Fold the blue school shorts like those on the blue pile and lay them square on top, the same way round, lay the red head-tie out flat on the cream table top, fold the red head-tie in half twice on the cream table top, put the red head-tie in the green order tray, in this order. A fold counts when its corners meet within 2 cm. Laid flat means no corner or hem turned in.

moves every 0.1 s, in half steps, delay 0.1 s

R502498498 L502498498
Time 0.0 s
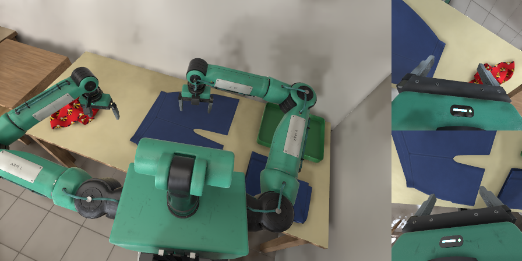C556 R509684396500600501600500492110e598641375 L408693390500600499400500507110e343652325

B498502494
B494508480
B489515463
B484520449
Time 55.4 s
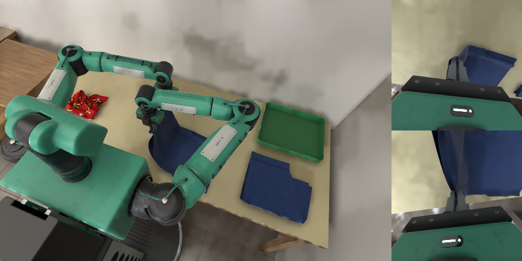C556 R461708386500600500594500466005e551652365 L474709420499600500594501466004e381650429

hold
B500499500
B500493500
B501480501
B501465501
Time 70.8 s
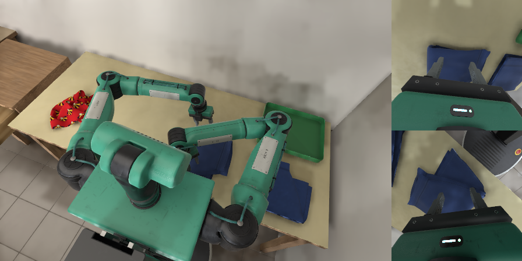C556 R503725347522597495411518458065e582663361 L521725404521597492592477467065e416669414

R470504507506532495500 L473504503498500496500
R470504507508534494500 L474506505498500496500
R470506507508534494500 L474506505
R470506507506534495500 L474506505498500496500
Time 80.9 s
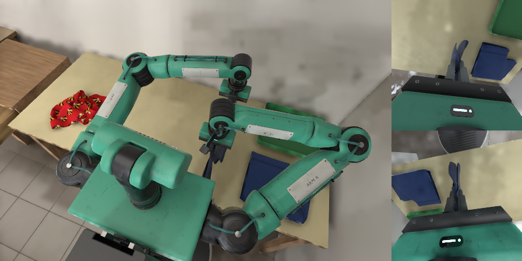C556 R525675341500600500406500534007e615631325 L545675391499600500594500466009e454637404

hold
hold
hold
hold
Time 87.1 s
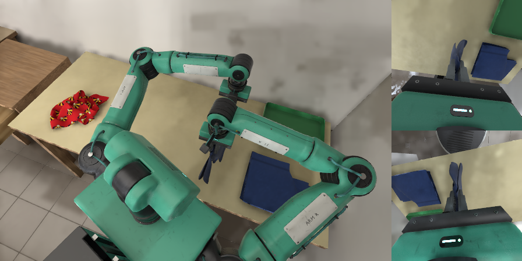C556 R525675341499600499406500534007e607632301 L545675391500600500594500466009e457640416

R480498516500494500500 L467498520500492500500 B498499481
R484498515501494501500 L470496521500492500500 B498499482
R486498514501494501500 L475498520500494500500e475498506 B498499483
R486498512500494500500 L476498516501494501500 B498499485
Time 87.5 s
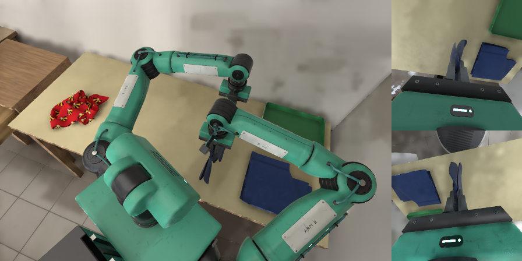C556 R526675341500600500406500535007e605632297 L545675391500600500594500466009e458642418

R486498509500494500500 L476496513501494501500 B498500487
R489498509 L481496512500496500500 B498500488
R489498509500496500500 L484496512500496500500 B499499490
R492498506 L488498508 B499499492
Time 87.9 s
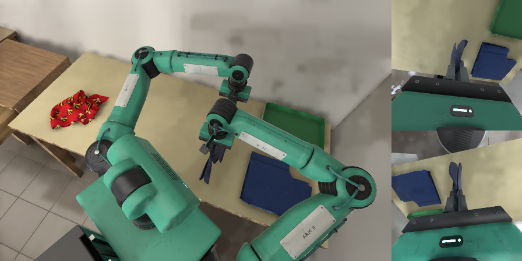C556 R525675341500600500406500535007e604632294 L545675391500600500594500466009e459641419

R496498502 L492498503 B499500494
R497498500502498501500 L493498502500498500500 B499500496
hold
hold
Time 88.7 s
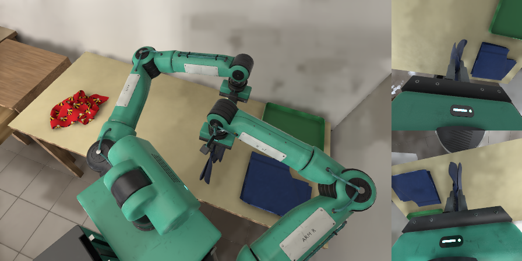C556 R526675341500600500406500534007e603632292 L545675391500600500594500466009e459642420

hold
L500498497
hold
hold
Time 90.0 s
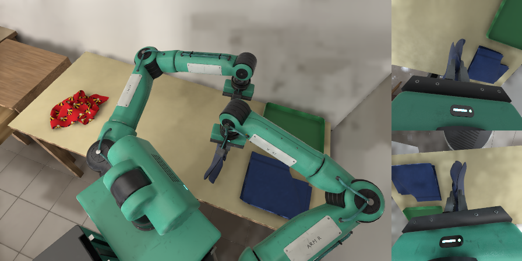C556 R537674340500600500402500521007e609636285 L549674392500600500598500479009e462641419

R574494497500472500500e528502445 L524494502500472500500
R572494498500472500500e526516454 L524494502501472498500
R575498498500472500500e523514454 L526496501501472498500
R577498499500472500500e516496453 L525498498500472500500
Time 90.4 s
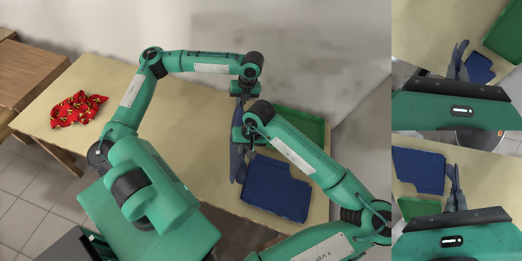C556 R553673340500600500400500499007e615636273 L555673393500600500600500500008e467640417

R575496501501472498500e513494456 L524496497500472500500
R576496504501472498500 L524496497500472500500
R574498505500472500500 L525496495500472500500
R576498507500472500500 L525498495500472500500
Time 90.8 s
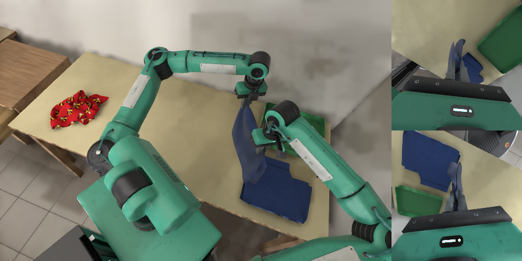C556 R570673340500600500402500479007e618637264 L561673393500600500598500521008e472639415

R574496508500472500500e508508478 L525496492501472498500
R572498508501472498500e504488474 L523496491501472498500
R573496510501472498500e501490483 L525496489500472500497
R573494510500472500500e502502491 L526496488498472499500
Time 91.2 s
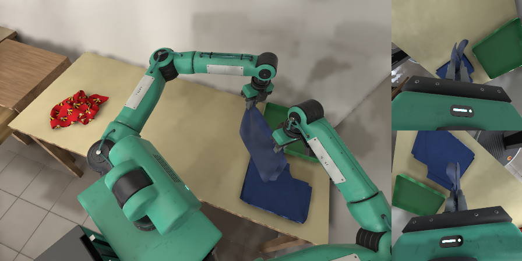C556 R587674342500600500409500459007e620638258 L567673392500600500591500541008e477638413

R572498514500472500500 L529496488498472499500
R574498515501472498500 L530498489500472500500e532492480
R572496517501472498500 L530498486500472500500e534490479
R572496517501470498500 L530496483500470500500
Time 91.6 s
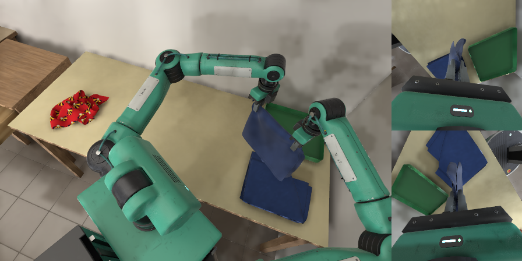C556 R603673345499600500419499441007e621639257 L573673389500600500581500559008e483636409

R569498517501470498500 L530496483500470500500
R570498520500470500500 L531496482501472498500
R568496521500470500500 L532496480501472498500
R568496521501470498500 L535496480500470500500
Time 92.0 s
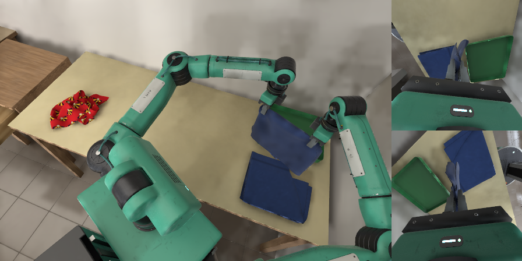C556 R620673349499600500434499425007e620640259 L581673386500600500566500575008e490635404

R568494521501470498500 L537496479498468499500
R567496523501470498500 L537496479498470499500
R559496524500472497500 L535496480500474500500e541496464
R548496520500476497500 L531498482501476498500e536494467
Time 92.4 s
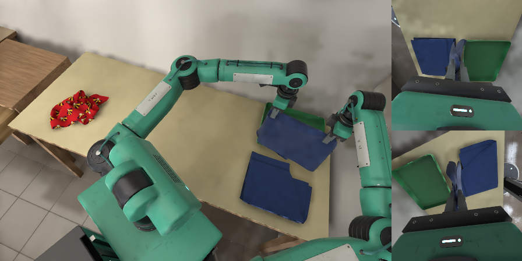C556 R636673354499600500453500412007e619641266 L589672381500600500547500588008e498635398

R537496515501482498500 L521496484501482498500
R522496511501488498500 L512496489500488500500
R509496505 L505496494
R502496501 L498498499500498497500
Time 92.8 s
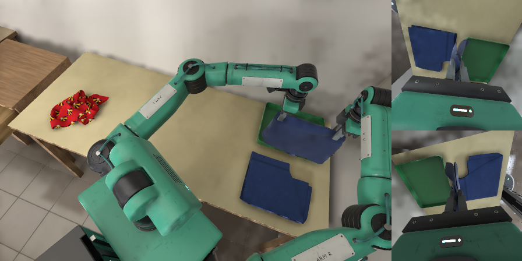C556 R644673358499600500464500407007e616640272 L595672378500600500536500593008e504633393

hold
hold
hold
R496498499500498500500
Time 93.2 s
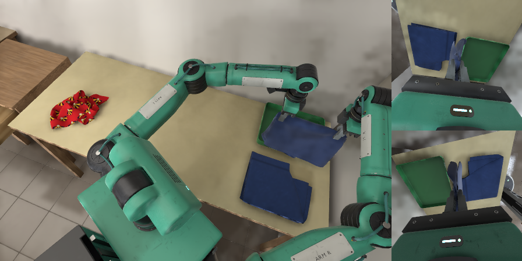C556 R645673358500600500466500406007e616640273 L595672378500600500534500594008e504634393

hold
hold
R496496499
L496496499500498500500
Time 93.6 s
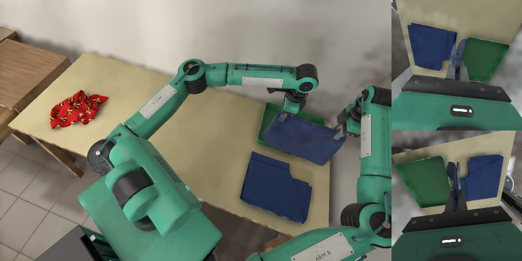C556 R645673358499600500466500406007e616640273 L595673378500600500534500594008e504634393

hold
hold
L497498500500500500500
hold
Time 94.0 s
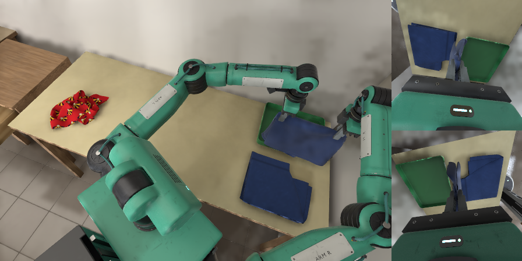C556 R645673358499600500466500406007e616640273 L595672378500600500534500594008e504634393

hold
hold
hold
hold
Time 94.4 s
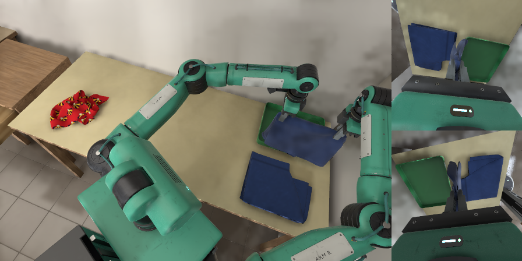C556 R645673358499600500466500406007e616640273 L596673378500600500534500594008e504634393

hold
hold
hold
hold
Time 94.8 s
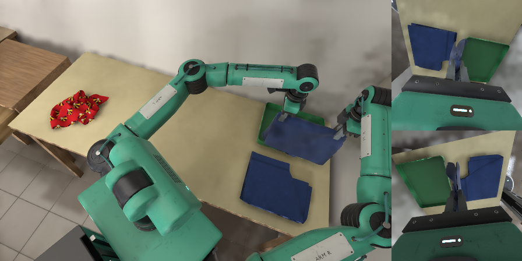C556 R645673358499600500466500406007e616640273 L596673378500600500534500594008e504634393

hold
hold
hold
hold
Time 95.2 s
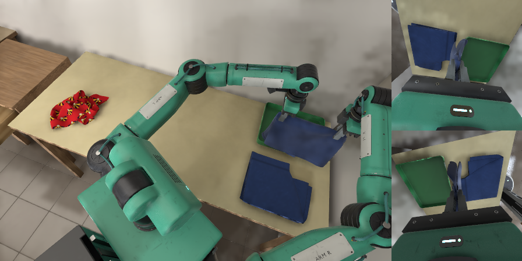C556 R645673358499600500466500406007e616640273 L596673378500600500534500594008e504634393

hold
hold
hold
R494504495 L494504492
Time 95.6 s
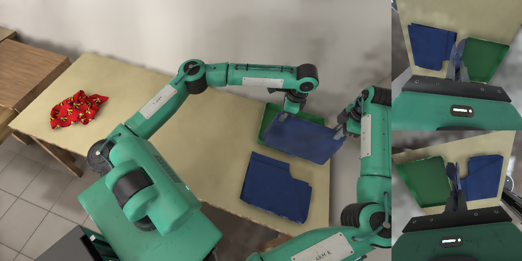C556 R645673358499600500466500406007e616640273 L596673378500600500534500594008e504634393

R491514489 L490514487
R487524481 L489524482
R487532476 L487532478
R487534476500498500500 L487536476500498500500
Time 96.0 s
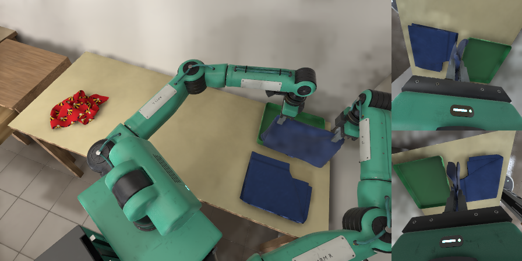C556 R644676356500600500466500406007e618642269 L594676376500600500534500594008e503635394

R488536477 L487538476
R488538480501498498500 L488538480e502516504
R490538481504498498500 L490540481503500500500
R490538481504500498500 L489540482
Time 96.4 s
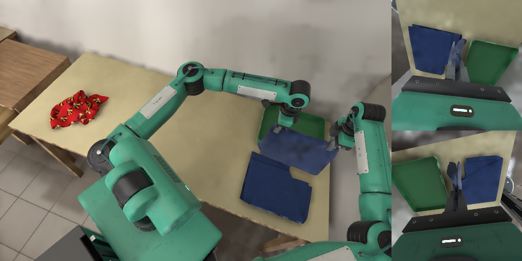C556 R642685351500600501467501406007e621647262 L593685371500600500533500594008e502639396

R491540482504500498500 L490540481504500498500
R489542482504500498500 L490540484504498498500
R490540481504500498500 L490540481504498498500
R491536479506498500500 L490538478505500497500
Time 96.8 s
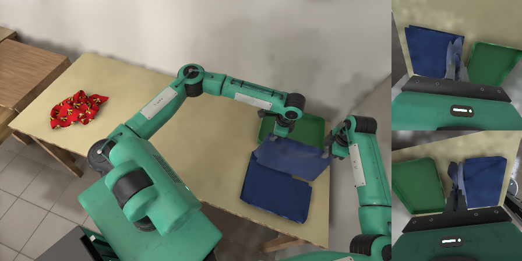C556 R641694348502600504467504406007e623652255 L591694367500600504533496594008e502643397

R488534477506498500500 L488534477505500497500e503510500
R488534474507500498500 L488532474505500497500e505506497
R486532473505500497500 L486534473507500498500
R486532473505500497500 L488534471507500498500
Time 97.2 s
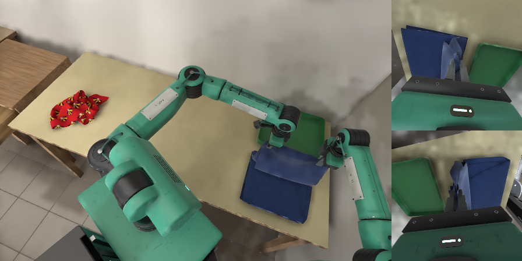C556 R639702343502600507467508406007e625657247 L590702363502600507533493594008e503645397

R486532470507500498500 L486532470
R486532467507500498500e502514457 L486530467504498498500
R486528467506500500500e501512459 L486530467505498497500
R486524470506498500500e500510466 L486526470505500497500
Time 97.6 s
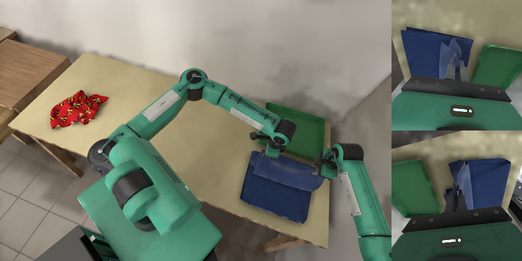C556 R637711336505599512467513407007e626660237 L587710356503599512533488594008e505647396

R486522473504498498500 L486522473505500497500
R488514480 L490512478504500498500
R492510485503500500500 L492508485
R495504493 L494504492
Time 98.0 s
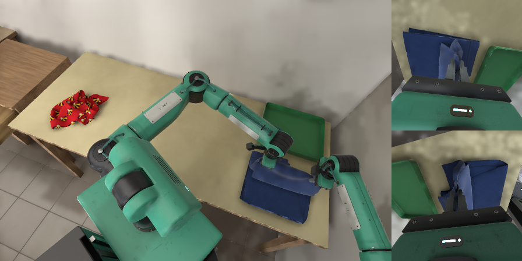C556 R634715330506599515468516407007e625662229 L585715350505599516533483593008e506648395

hold
hold
hold
hold
hold
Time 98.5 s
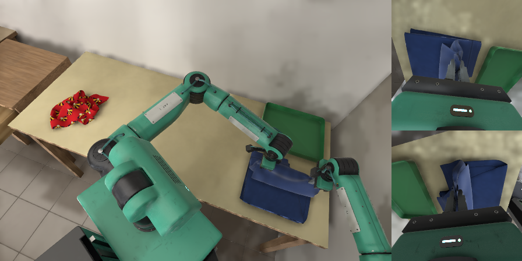C556 R634716329505599516467517407007e625662228 L585716349505599516533483593008e507649395

R496496499
R494496500
hold
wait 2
R495502493501500498500 L494504495504500498500
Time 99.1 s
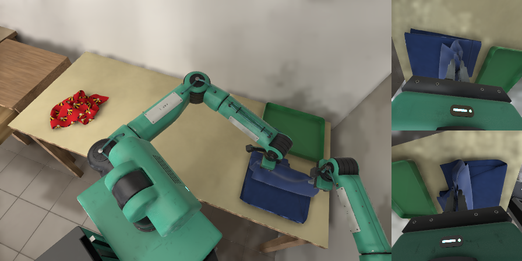C556 R634716329505599516467517407007e625662228 L585716349505599516533483593008e507649395

R493508486504500498500 L492510488
R490516478505500497500 L490516478505500497500
R489520472507500495500 L486520473505500497500
R489524470507500498500 L486522470507500498500
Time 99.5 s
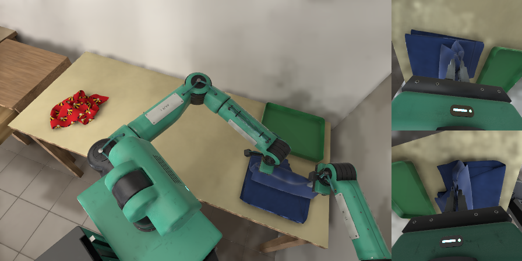C556 R633719326507598519468520408007e625663224 L583719345507598519533480592008e508649394

R488524471507500498500 L488524471508500496500e520504480
R488524471507500498500 L486524473508500496500e514500483
R488522471507500498500 L485522471508500496500
R488522471508500496500 L485524471507500498500
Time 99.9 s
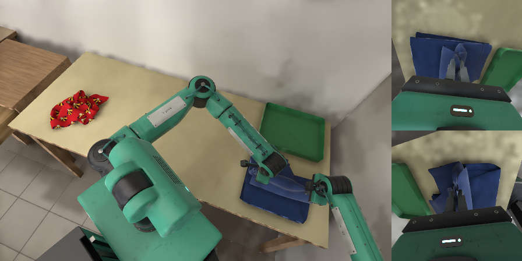C556 R631725320509597524468526409007e623666215 L581725339509596525533474591008e511650390

R488524471508500496500 L488524471505500497500
R486526470507500498500 L488526471505500497500
R488524471507500498500 L486524470507500498500
R488524471507500498500 L486524470508500496500
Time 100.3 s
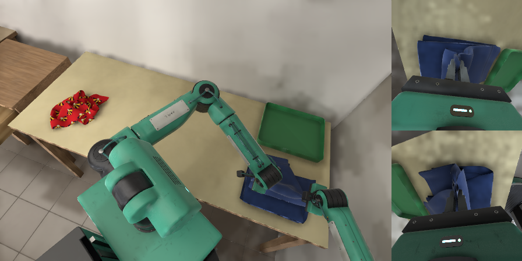C556 R629730314510595529468531410007e621668206 L579730334510595529532470590008e515652386

R488524471505500497500 L486524473508498496500
R488522474505500497500 L488522477507498498500
R490518478505500497500 L490518478504500498500
R492514485504500498500 L491514482504500498500
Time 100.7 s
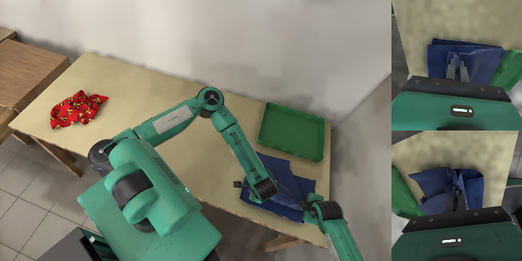C556 R626736307513593534468536412007e618670199 L576736327512593534531464588008e519654381

R493508489503500500500 L493510489
R496504492 L495504493
hold
hold
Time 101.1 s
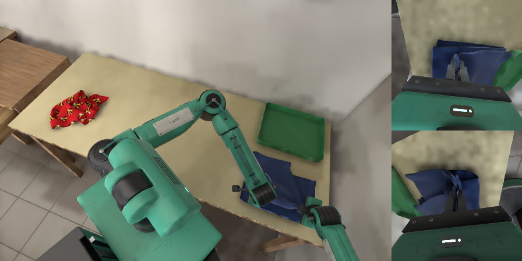C556 R626738305513593535469538413007e616670195 L576738325513592536531462587008e520656379

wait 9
R495498496501500498500 L494498498501500498500
R491496492 L490496494
R488496490501500498500 L488494490503500500500
R488496490503500500500 L488494490504500498500
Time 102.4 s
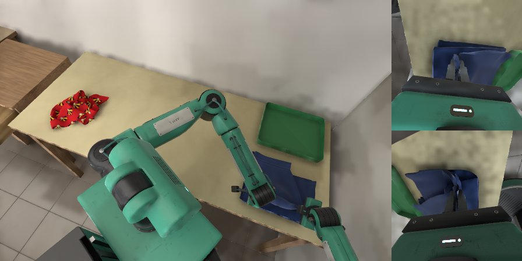C556 R625737305513592536469538413007e616670194 L575738325513592536531462587008e520655379

R488496490503500500500 L488494492e505488491
R489496491501500498500 L490494494503500500500e505490491
R493496496 L491496495
hold
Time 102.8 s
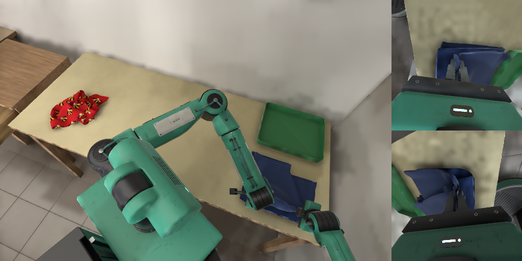C556 R623737303513592538469540414007e615669191 L573737323514591538531460586008e521653377

hold
R497496500
R497496500500500500540 L496498499500500500540
R495496496497500500540 L495496496497500500540
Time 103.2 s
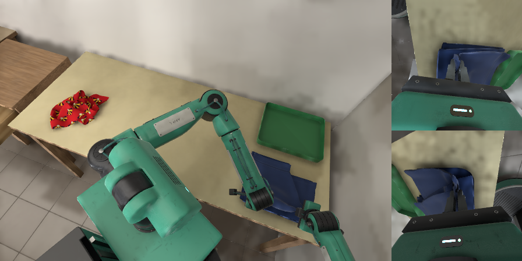C556 R623737302514592538469540414007e614669191 L573737322514591538531459586010e521653377

R495494493494500500539 L495496493493500502535
R493492489489500504500 L493494489487500502500
R490490487485500505500 L493492486485500505500
R490490487486498504500 L493492486485500505500
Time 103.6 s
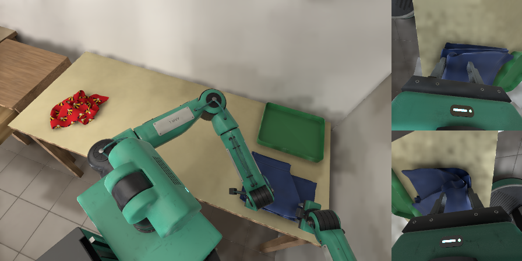C556 R622736300512594532468534412055e615669192 L572736320512594532532466588055e521654378

R492492488489498504500 L493492486486500504500
R495494490492500504500 L493494489490500502500
R495494493493500502500 L495496493493500502500
R495496496496500502500
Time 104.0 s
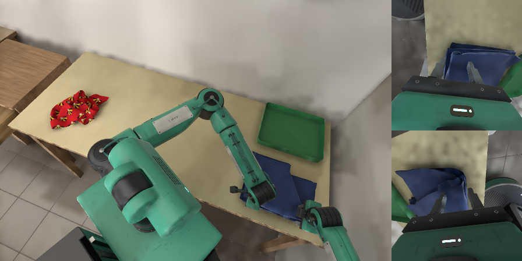C556 R621735298509596525468526409055e616668193 L571735318509597524533475591055e519656381

hold
hold
R497482500 L496482499
R497464503e502488504 L496462499
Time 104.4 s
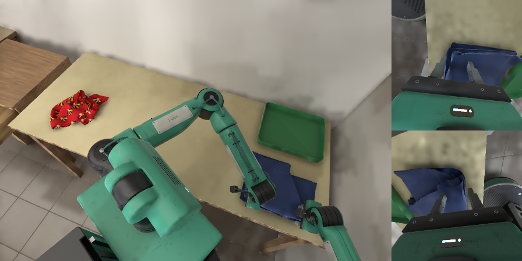C556 R621734298508597524468525409055e616668193 L571735318508597523533476591055e519657382

R499446504e503480505 L494444500
R499436507 L493436502500498500500
R499446507497500500500 L492446504499496502500
R501460508 L490456505497494500500
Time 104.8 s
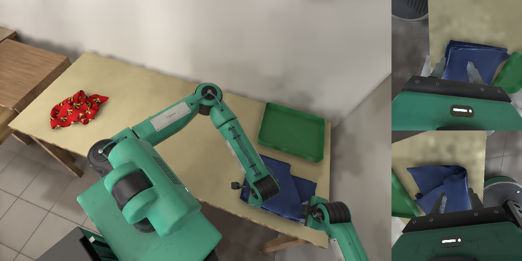C556 R621723299508597524468525409055e616665194 L570723318508597523532476592055e517651383

R502470510497500500500 L486468507497492500500
R502472510496500502500 L484470510497492500500
R502476510496500502500 L481472510494492500500
R504476511496500502500 L477472512494490500500
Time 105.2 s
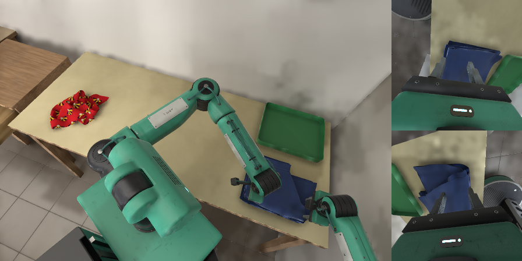C556 R622717301507598521467522408055e617663197 L568716319507598520527478594055e515648385

R504478511494500500500 L474474515497490500500e480484520
R505478512 L470474519497490500500e476480522
R505478512496500502500 L468476522494492500500e472488526
R505478512496500502500 L464476524494492500500e467492532
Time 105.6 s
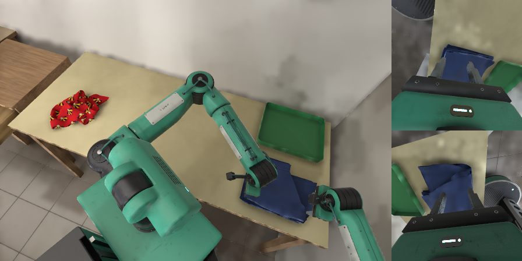C556 R624712303507598518467519407055e619662201 L562711323505598518520482596055e510644390

R507480514494500500500 L461476527496490502500e467496532
R508484512 L458478528496490502500e463496534
R510484513496500502500 L456480531496490502500
R508484515496500502500 L453480534497490500500
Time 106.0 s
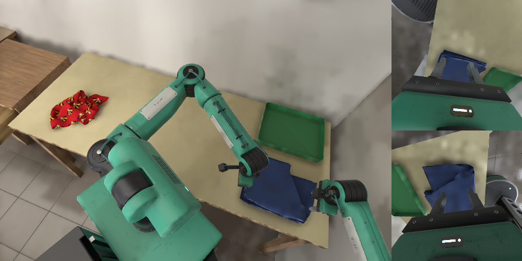C556 R626709306505599514467515407055e621660205 L554706329504599514514485598055e502642398

R510484516496500502500 L448480537496490499500
R510484516497500500500 L446482538494492500500
R510486516496500499500 L444484541496492502500
R511486518494500500500 L440486543496490502500
